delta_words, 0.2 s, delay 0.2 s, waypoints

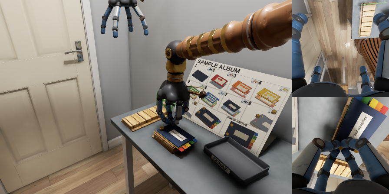R 107 422 631, 0 100 0, -97 0 -24, 10, tips 0 -13 177, 15 -1 177, 0 17 178, -15 0 178. L -107 104 926, 0 100 0, 97 0 -23, 195, tips 0 110 179, 110 0 179, 0 -110 179, -110 0 179. Base. Camera 496, 0 45 89, 100 0 0

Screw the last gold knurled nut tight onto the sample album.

R down 7 away 1 tipaway 0 close 10t500518489i471505480m500468477r529504480 L right 0 tipaway 0 B500500500
